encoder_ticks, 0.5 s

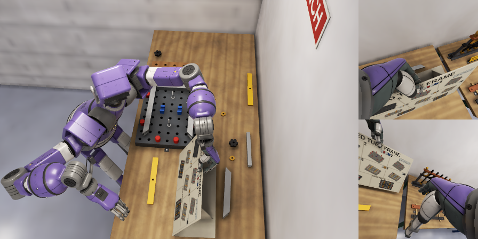R joints 92 108 -27 125 -76 82 -155, 347 -382 367, 0 0 -100, 100 0 0, 96, tips 15 -12 123, 21 106 124, 4 106 125, -13 107 122. L joints 140 14 -96 73 104 -76 95, 567 -75 311, -28 -54 -80, -80 -34 50, 0, tips 14 -39 124, 19 -51 125, 7 -52 125, -10 -41 58. Torso joints 405. Base. Camera 789 -617 1529, -29 49 -82, 88 48 -2
3097,3281,1738,3468,1185,2977,286,96,15,-12,123,21,106,124,4,106,125,-13,107,122,3639,2204,955,2881,3231,1182,3133,0,14,-39,124,19,-51,125,7,-52,125,-10,-41,58,405,0,0,2048

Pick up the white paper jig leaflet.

3098,3281,1740,3468,1186,2978,287,96,15,-12,123,21,106,124,4,106,125,-13,107,122,3692,2292,998,2884,3282,1099,3032,0,19,-71,107,20,-36,118,5,-36,116,-10,-42,56,404,0,0,2048
